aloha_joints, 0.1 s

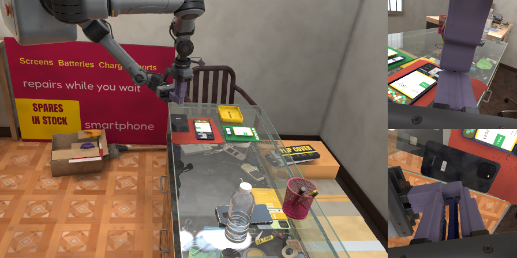R joints 94 16 -122 84 -60 6 -21, 513 -104 1099, 0 0 -100, 0 -100 0, 22. L joints 49 9 -107 42 29 53 -109, 511 -108 1067, 0 -100 0, -100 0 0, 1. Torso joints 676. Base. Camera -260 -1246 1723, 52 69 -50, 82 -56 9
[0.859, 0.155, -1.864, 0.735, 0.504, 0.933, -1.909, 0.01, 1.635, 0.275, -2.126, 1.470, -1.042, 0.113, -0.365, 0.23, 0.676, 0.000, 0.000, 0.000]

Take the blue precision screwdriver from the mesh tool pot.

[0.859, 0.155, -1.863, 0.737, 0.505, 0.934, -1.908, 0.00, 1.633, 0.274, -2.126, 1.468, -1.040, 0.112, -0.366, 0.00, 0.676, 0.000, 0.000, 0.000]
